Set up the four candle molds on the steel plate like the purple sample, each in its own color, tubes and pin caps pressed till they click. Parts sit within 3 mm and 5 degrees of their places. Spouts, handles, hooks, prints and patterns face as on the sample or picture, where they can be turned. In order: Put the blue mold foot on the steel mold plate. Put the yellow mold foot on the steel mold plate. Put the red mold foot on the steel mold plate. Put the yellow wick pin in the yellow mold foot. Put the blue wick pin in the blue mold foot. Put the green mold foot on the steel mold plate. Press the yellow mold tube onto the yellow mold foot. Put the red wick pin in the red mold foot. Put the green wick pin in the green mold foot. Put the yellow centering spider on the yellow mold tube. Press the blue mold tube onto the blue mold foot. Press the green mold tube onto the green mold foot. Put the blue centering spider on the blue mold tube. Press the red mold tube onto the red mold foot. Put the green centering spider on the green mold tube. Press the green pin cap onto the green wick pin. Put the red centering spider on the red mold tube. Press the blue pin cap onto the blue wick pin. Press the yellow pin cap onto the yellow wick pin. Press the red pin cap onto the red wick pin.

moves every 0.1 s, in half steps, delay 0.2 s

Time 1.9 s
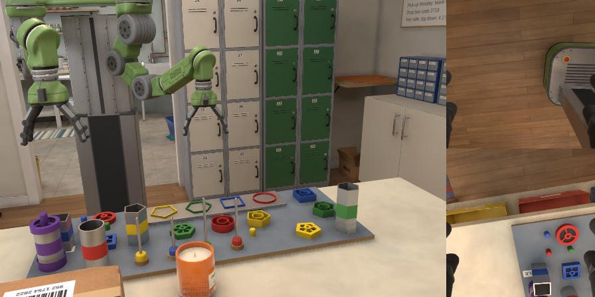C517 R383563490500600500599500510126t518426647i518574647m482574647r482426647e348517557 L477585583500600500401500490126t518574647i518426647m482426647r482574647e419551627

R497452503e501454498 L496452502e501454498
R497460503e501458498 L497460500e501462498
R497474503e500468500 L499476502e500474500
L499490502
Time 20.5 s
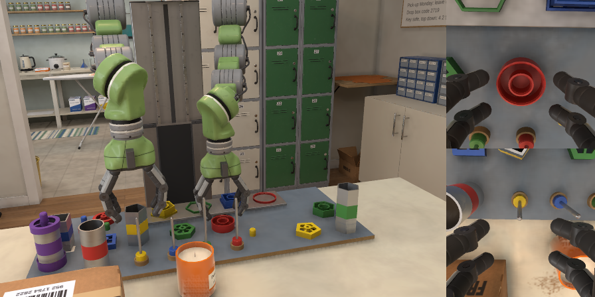C517 R451583418500600500596500527057t519463647i518536646m482536647r482464647e427520492 L492605457500600500597500523060t518538647i518462646m482462646r482538646e498540535

R499550504t500512500i500488500m500488500r500512500 L500528503499500502500
R500552503t500513500i500488500m500487500r500513500 L500528503
R500548503t500506500i500490500m500494500r500506500 L500522503
R499544504t500505500i500495500m500494500r500506500 L500514503
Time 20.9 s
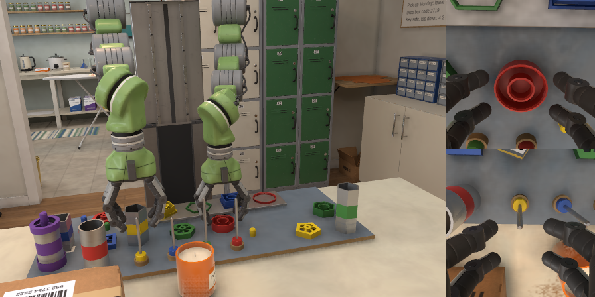C517 R451589418500600500596500527042t518471647i518530647m482529647r482471647e427520492 L492608457500600500597500523060t518538647i518462646m482462646r482538646e498541535

R499534504t500502499i500499499m500497499r500503499 L500506503
R499522504t500506498i500495498m500492497r500508497
Rt500501500i500498500m500498500r500501500
R499500504t500502499i500497499m500496499r500504499
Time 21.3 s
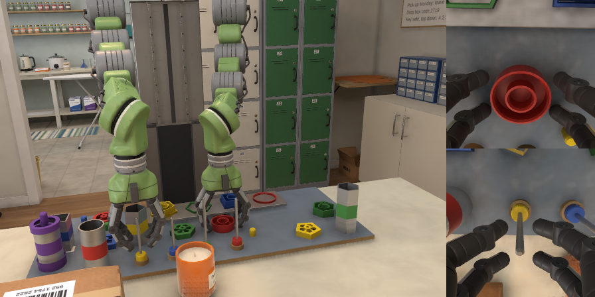C517 R451601418500600501596500527022t518481647i518519646m482519647r482481647e428521491 L492613457500600500597500523060t518538647i518462646m482462646r482538646e498542535

Rt500505499i500492498m500492498r500508498
Rt500499501i500501501m500502501r500498501
hold
Ri500504502
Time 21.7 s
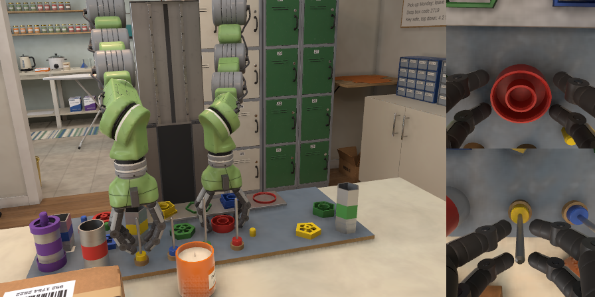C517 R451602418500600500596500527016t518484646i518516645m482515645r482485646e428522490 L492612457500600500597500523060t518538647i518462646m482462646r482538646e498542535

hold
R499496507
hold
hold
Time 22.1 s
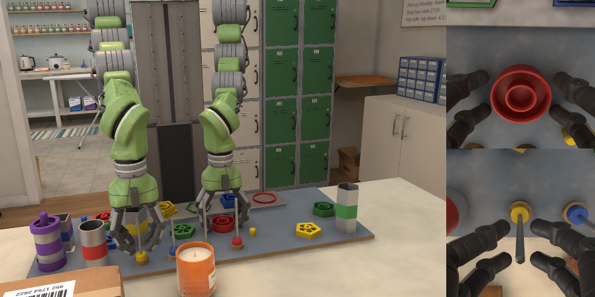C517 R451602418500600500596500527018t518483647i518517647m482517647r482483647e428522490 L492612457500600500597500523060t518538647i518462646m482462646r482538646e498542535

hold
hold
R499496504500498500500t500506500i500495500m500495500r500505500 L500498503500498500500t500495500i500505500m500505500r500495500
hold
Rt500506500i500495500m500494500r500506500 L500498503500498500500t500495500i500505500m500505500r500495500
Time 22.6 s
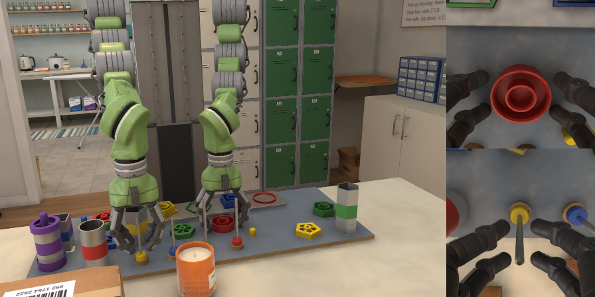C517 R451602418500600500596500527019t518483647i518517647m482517647r482482647e428522491 L492612457500600500597500523060t518538647i518462646m482462646r482538646e498542535

Rt500506500i500495500m500494500r500506500 Lt500495500i500505500m500505500r500495500
Rt500505500i500495500m500494500r500506500 Lt500495500i500505500m500505500r500495500
Rt500505500i500494500m500494500r500506500 Lt500495500i500505500m500505500r500495500
Rt500502499i500498499m500497499r500503499 Lt500500499i500500501m500501500r500495500
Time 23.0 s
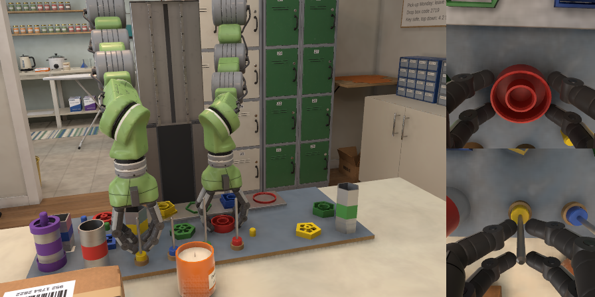C517 R451602418500600500596500528005t518491647i518512647m482511647r482489647e428522491 L492612457500600500597500525048t518532647i518468647m482468647r482532646e498542535

Rt500505497i500492496m500495497r500505497 Lt500497499i500504499m500504499r500497499
Rt500509495i500487493m500490494r500510494 Lt500493498i500511497m500510498r500492498
Rt500512494i500484492m500487493r500514493 L500496503t500489498i500517496m500516496r500486497
Rr500513494 L505476507500502500500i500516496m500516496r500485496
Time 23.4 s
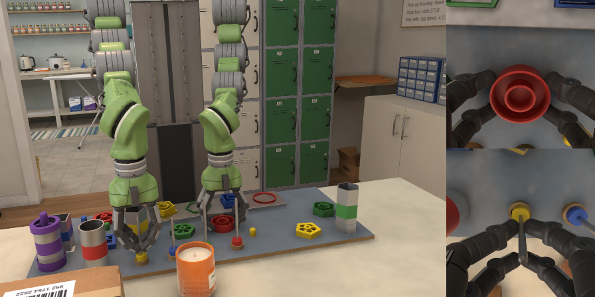C517 R451602418500600500596500528002t518492647i518510647m482506646r482494646e428522491 L492612457500600500597500525044t518530646i518470647m482470647r482529646e498542535

R499492504t500511495i500485493 L511454515t500489497
R500472506 L524454534m500514496
R504450511499502502500 L540464552
R512438529 L555474571
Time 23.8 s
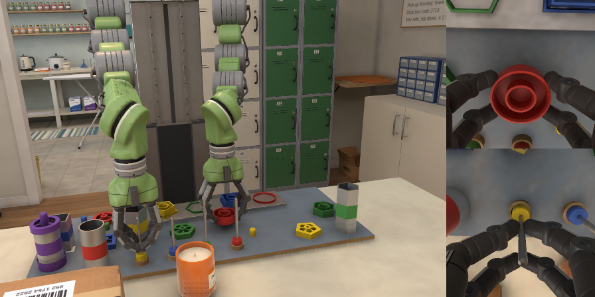C517 R451601418500600500596500528001t518493646i518510646m482506645r482494645e428522491 L494606459500600499597500524042t519529646i518471646m482471646r482529646e499541536

R524438549 L568482584
R533452575 L574494589
R537472595 L574500589
R530492610 L566508583
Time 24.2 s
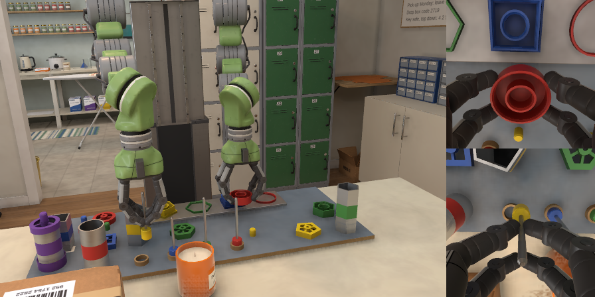C517 R454589425500600499596500527001t518493646i518510646m482506645r482494645e428525497 L506601474500600499597501524042t519529646i518471646m482472646r482529646e503545550

R518502618 L555514571
R502512620 L538522548
R489520617 L521526528
R478524602 L510518513
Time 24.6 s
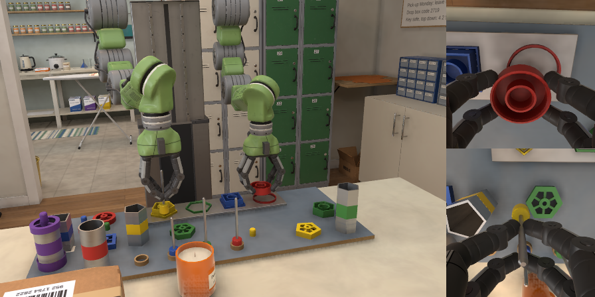C517 R460587448500600499596500527001t518493646i518510646m482506645r482494645e427536515 L520604490499600499597501524042t519529646i518471646m482472646r482529646e505548565

R474522586 Le500496500
R478520560
R486518535
R494510516 L499500502
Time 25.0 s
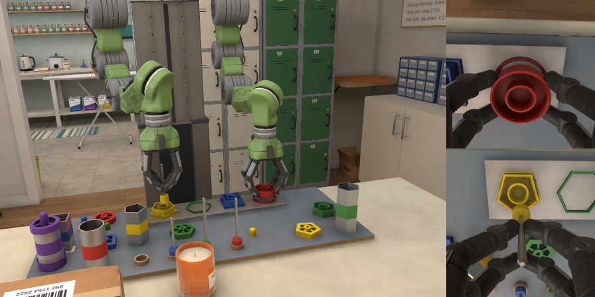C517 R455591469500600499596500527001t518493646i518510646m482506645r482494645e420544534 L522607493500600500597500524042t519529646i518471646m482472646r482529646e505549568

R498502506
hold
hold
hold
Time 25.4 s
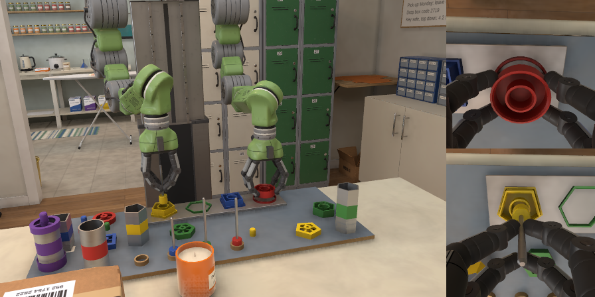C517 R454593472500600500596500527001t518493646i518510646m482506645r482494645e418546538 L522607492500600500597500524042t519529646i518471646m482472646r482529646e505548568

hold
R499500502
R498502499
hold
hold
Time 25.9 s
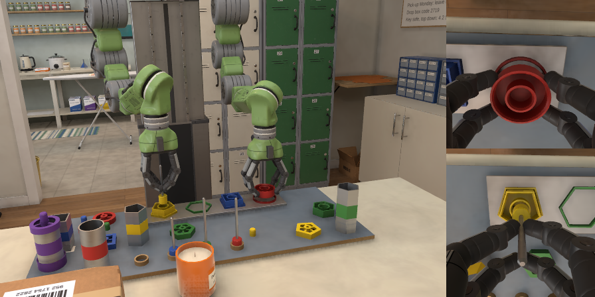C517 R454593472500600500596500527001t518493646i518510646m482506645r482494645e418545538 L522607493500600500597500524042t519529646i518471646m482472646r482529646e505548568

hold
R499502504 L499502502
R498504506 L499506502
R497508503 L499508502
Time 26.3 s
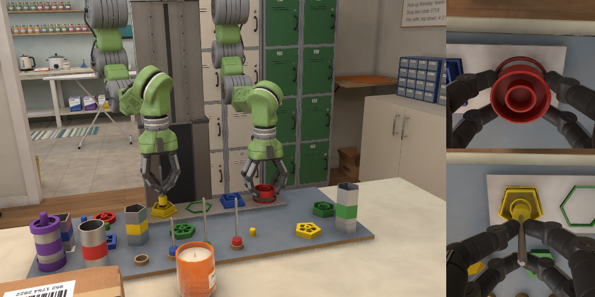C517 R454593471500600500596500527001t518493646i518510646m482506645r482494645e418546538 L522607492500600500597500524042t519529646i518471646m482472646r482529646e505548568

R499512502 L499510502
R499516502 L499510502
R499514502 L499508502
R499512502
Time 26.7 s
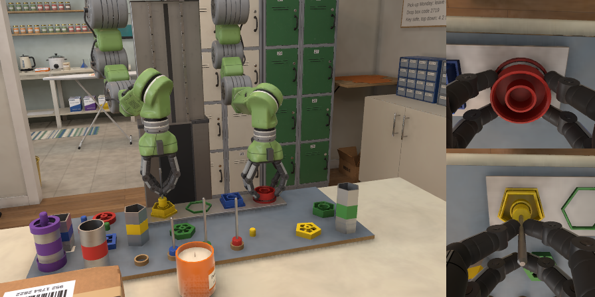C517 R454595472500600500596500527001t518493646i518510646m482506645r482494645e418547538 L522609492500600500597500524042t519529646i518471646m482472646r482529646e505549568

R499508502
R500504503
hold
hold
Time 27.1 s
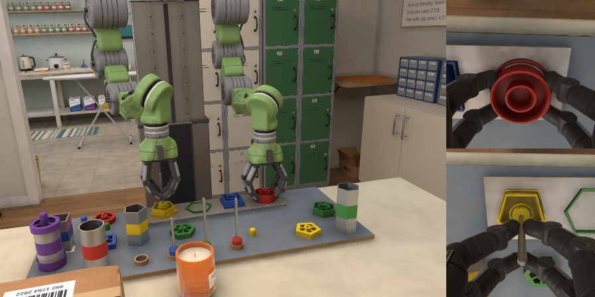C517 R454598472500600500596500527001t518493646i518510646m482506645r482494645e418548539 L521610492500600500597500524042t519529646i518471646m482472646r482529646e505549568

R499500502
Lt500492499i501511498m501511498r501489498
L500502503t500497499i500504499m500504499r500496499
L500504503t500501500i500499500m500499500r500501500
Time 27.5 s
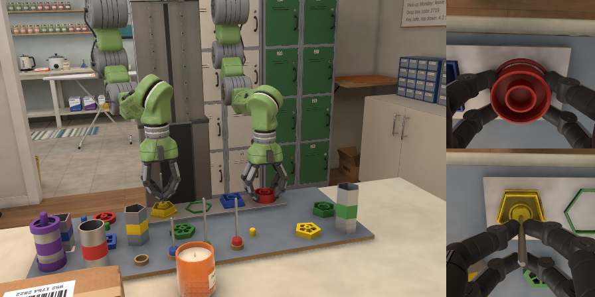C517 R454598472500600500596500527001t518493646i518510646m482506645r482494645e418548539 L521610492500600500597500524042t519529646i518471646m482472646r482529646e505549568

Lt500501500i500499500m500499500r500501500
Lt500501500i500498500m500498500r500501500
Lt500502500i500497500m500497500r500501500
Lt500505500i500493501m500493501r500505500
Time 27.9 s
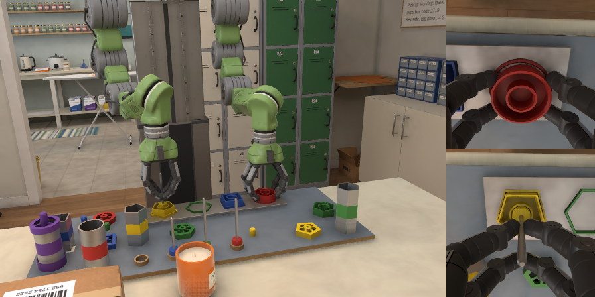C517 R454598472500600500596500527001t518493646i518510646m482506645r482494645e418548539 L522610492500600500597500524045t519531647i518470646m482471646r482531646e505549568

Lt500507500i500490501m500489501r500508500
Lt500505500i500488501m500493500
Li500493500m500497500r500503500
Li500499500
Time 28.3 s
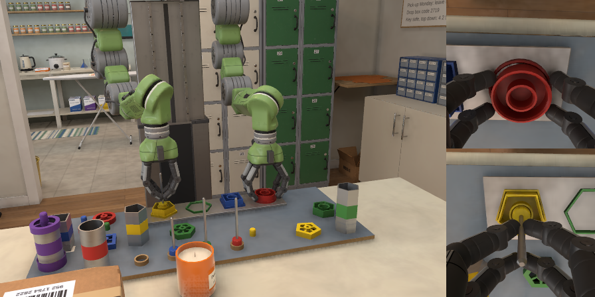C517 R454598472500600500596500527001t518493646i518510646m482506645r482494645e418548539 L522610492499600500597501524050t519535647i518469645m482466646r482534646e505549568

Rt500505498i500492497m500494497r500506497 Li500502500
Rt500499500i500499500m500499500r500501500 L499496502
R499498502i500501500m500501500r500499500
Rt500499500i500502500m500501500r500498500 L499496502
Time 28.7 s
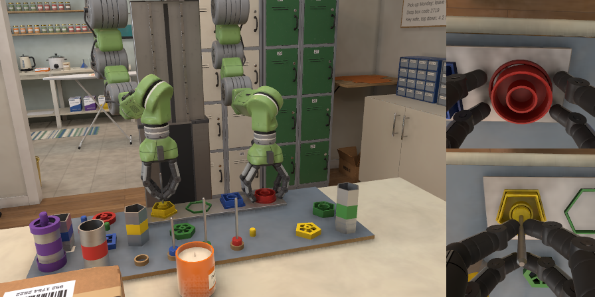C517 R454598472500600500596500527002t518493647i518510647m482506645r482494645e418548539 L522610492500600500597500524062t519538647i518461646m482461647r482538646e505549568

R499496502t500498500i500502500m500502500r500498500
Rt500497500i500502500m500503500r500498500 L499496502
R500480503t500492499i500507499m500508500r500492500 L499486502
R500452503t500493500i500505500m500508501 L502466501
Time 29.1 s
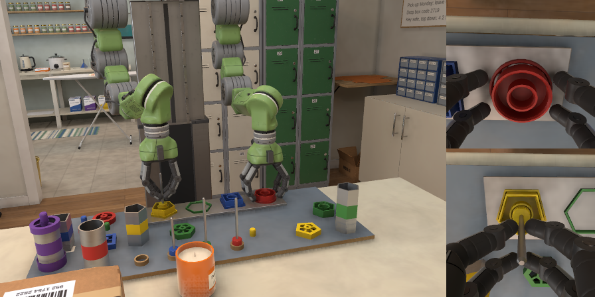C517 R454598472500600500596500527007t518490647i518512647m482508646r482492646e418548539 L521610492500600500597500524061t519538647i518461646m482461647r482538646e505549568

R499430502r500493501 L511458496
R499422502 L525464490
R501432493500504500500m500502500 L545474478
R504452480500510500500 L568482466
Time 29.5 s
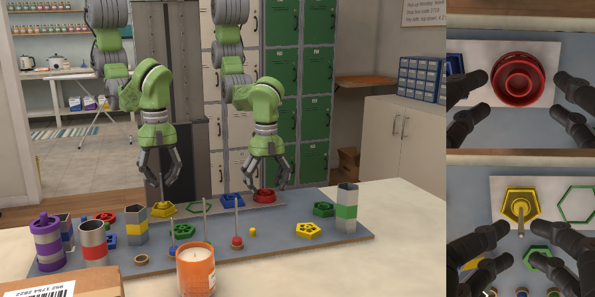C517 R454587472500600500596500527019t518483647i518517647m482516647r482484646e418544538 L523603492500600500597500524061t519538647i518461646m482461647r482538646e506548567

R508474457500520500500 L586490458
R514490431501534498500 L596492453
R518502411500544500500 L591496454
R520510396500552500500 L581496461
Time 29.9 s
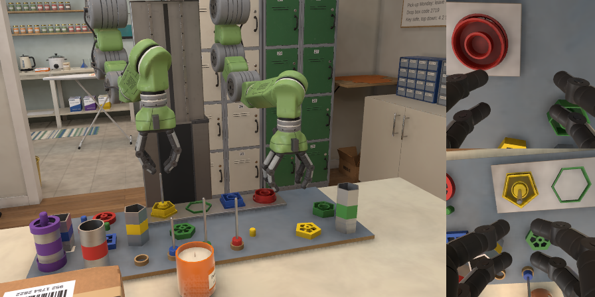C517 R455578465500600500599500516019t518483647i518517647m482517646r482483647e421538533 L539600484499600500597501524061t519538647i518461646m482461647r482538646e511544558

R521514392500556500500 L563496472
R520516391498556499500 L540496484
R519518398496552499500 L519496493
R517518409496546499500
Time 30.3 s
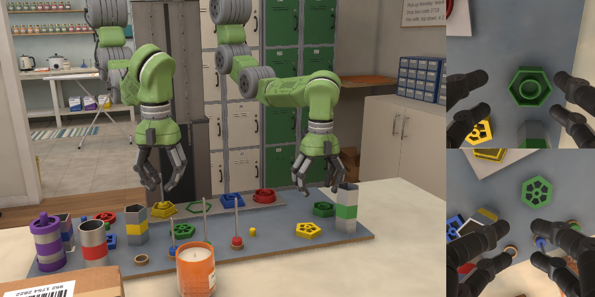C517 R460581442499600502598501478019t518483647i518517647m482517646r482483647e428535513 L555600476499600500597501524061t519538647i518461646m482461647r482538646e521540546

R512516434496536499500
R505510460497522497500
R503506481497512497500
hold
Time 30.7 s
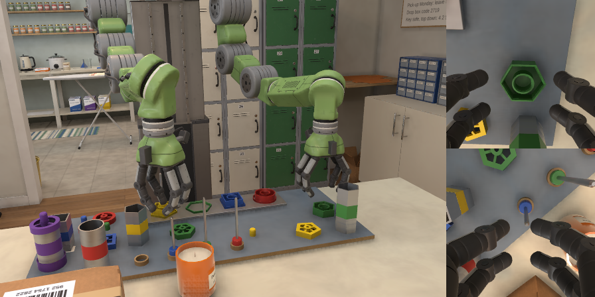C517 R464585425499600501586501450019t518483647i518517647m482517646r482483647e433525496 L557600475500600500597500524061t519538647i518461646m482461647r482538646e522539545

hold
R497500503
hold
hold
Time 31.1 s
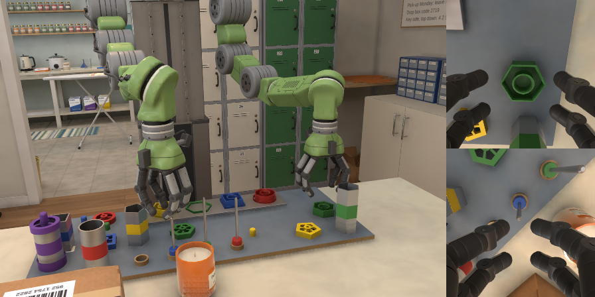C517 R464585423500600500585500447019t518483647i518517647m482517646r482483647e434522494 L557600475500600500597500524061t519538647i518461646m482461647r482538646e522539545

R497514503
R496528505
R496536505
R497536503
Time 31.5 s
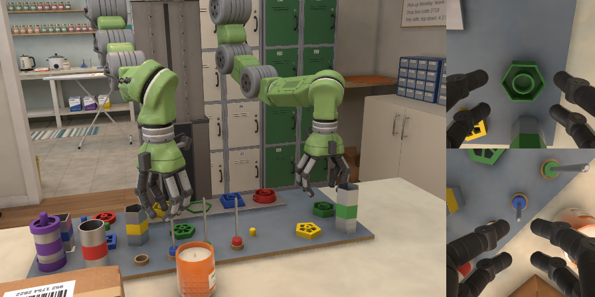C517 R464588423500600500585500447019t518483647i518517647m482517646r482483647e434523494 L557600475500600500597500524061t519538647i518461646m482461647r482538646e522539545

R497528503
R497518503
R497508503
hold
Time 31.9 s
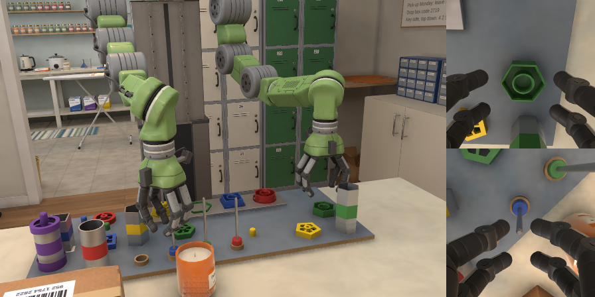C517 R464595423500600500585500447019t518483647i518517647m482517646r482483647e434524494 L557600475500600500597500524061t519538647i518461646m482461647r482538646e522539545

hold
hold
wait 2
R496496505
hold
